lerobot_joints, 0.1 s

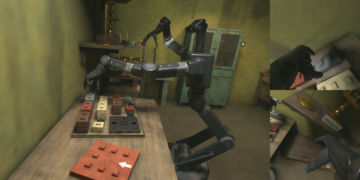R joints 118 42 -63 110 -92 111 -115, 407 -163 1240, 0 0 -100, 100 0 0, 96, tips 15 -12 123, 21 106 124, 4 106 125, -13 107 122, -28 104 102. L joints 83 27 -65 43 48 -66 36, 726 327 938, 0 0 -100, -94 -33 0, 49, tips 15 -3 125, 15 -90 126, 6 -44 74, -10 -40 66, -22 -40 60. Torso joints 274. Base. Camera 193 1401 1324, 19 -93 -31, -97 -22 8
{"right_j1.pos": 118.1, "right_j2.pos": 41.6, "right_j3.pos": -62.9, "right_j4.pos": 109.6, "right_j5.pos": -92.5, "right_j6.pos": 110.9, "right_j7.pos": -114.6, "right_grip.pos": 100, "right_thumb_x.pos": 14.9, "right_thumb_y.pos": -12.0, "right_thumb_z.pos": 123.1, "right_index_x.pos": 21.1, "right_index_y.pos": 105.6, "right_index_z.pos": 124.2, "right_middle_x.pos": 3.9, "right_middle_y.pos": 106.3, "right_middle_z.pos": 125.3, "right_ring_x.pos": -12.5, "right_ring_y.pos": 106.7, "right_ring_z.pos": 121.6, "right_little_x.pos": -28.2, "right_little_y.pos": 104.4, "right_little_z.pos": 102.2, "left_j1.pos": 82.9, "left_j2.pos": 26.9, "left_j3.pos": -65.1, "left_j4.pos": 42.9, "left_j5.pos": 48.3, "left_j6.pos": -65.8, "left_j7.pos": 35.7, "left_grip.pos": 51, "left_thumb_x.pos": 15.3, "left_thumb_y.pos": -3.0, "left_thumb_z.pos": 124.8, "left_index_x.pos": 15.3, "left_index_y.pos": -90.5, "left_index_z.pos": 125.8, "left_middle_x.pos": 6.2, "left_middle_y.pos": -43.7, "left_middle_z.pos": 74.4, "left_ring_x.pos": -9.7, "left_ring_y.pos": -40.1, "left_ring_z.pos": 66.2, "left_little_x.pos": -21.6, "left_little_y.pos": -39.6, "left_little_z.pos": 59.7, "t1.pos": 274.0, "forward.pos": 0.0, "left.pos": 0.0, "turn_left.pos": 0.0}

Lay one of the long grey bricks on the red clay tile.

{"right_j1.pos": 118.1, "right_j2.pos": 41.6, "right_j3.pos": -62.9, "right_j4.pos": 109.6, "right_j5.pos": -92.4, "right_j6.pos": 110.9, "right_j7.pos": -114.6, "right_grip.pos": 100, "right_thumb_x.pos": 14.9, "right_thumb_y.pos": -12.0, "right_thumb_z.pos": 123.1, "right_index_x.pos": 21.1, "right_index_y.pos": 105.6, "right_index_z.pos": 124.3, "right_middle_x.pos": 3.9, "right_middle_y.pos": 106.3, "right_middle_z.pos": 125.3, "right_ring_x.pos": -12.6, "right_ring_y.pos": 106.7, "right_ring_z.pos": 121.6, "right_little_x.pos": -28.2, "right_little_y.pos": 104.3, "right_little_z.pos": 102.2, "left_j1.pos": 82.1, "left_j2.pos": 25.2, "left_j3.pos": -65.1, "left_j4.pos": 39.3, "left_j5.pos": 47.6, "left_j6.pos": -63.1, "left_j7.pos": 35.1, "left_grip.pos": 51, "left_thumb_x.pos": 15.3, "left_thumb_y.pos": -3.7, "left_thumb_z.pos": 124.7, "left_index_x.pos": 15.4, "left_index_y.pos": -89.8, "left_index_z.pos": 125.7, "left_middle_x.pos": 6.2, "left_middle_y.pos": -43.3, "left_middle_z.pos": 74.4, "left_ring_x.pos": -9.7, "left_ring_y.pos": -39.5, "left_ring_z.pos": 66.1, "left_little_x.pos": -21.4, "left_little_y.pos": -39.6, "left_little_z.pos": 59.8, "t1.pos": 274.0, "forward.pos": -0.1, "left.pos": 0.1, "turn_left.pos": 0.0}
